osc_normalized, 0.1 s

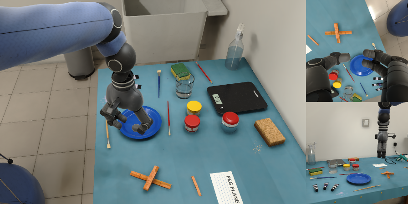R 450 -712 169, -1 1 -100, -19 98 1, 30, tips 0 -29 159, 15 24 160, -15 24 160. Camera 77 -1113 817, 55 44 -71, 62 -79 -1

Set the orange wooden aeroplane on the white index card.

[-0.034, -0.092, -0.046, -0.004, 0.000, 0.014, 0.65, 0.000, 0.000, 0.000, 0.000, 0.000, 0.000, 0.000, 0.000, 0.000]
